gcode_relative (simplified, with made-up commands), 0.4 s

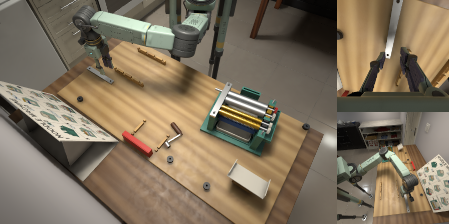R 519 -402 83, 0 1 -100, -95 31 1, 38. Base. Camera 1196 -11 795, -54 -9 -83, -12 99 -3

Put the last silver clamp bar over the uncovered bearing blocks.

G91 G1 X-20.6 Y-55.6 Z-17.2 A-0.1 B-0.1 C-9.9 S37.6
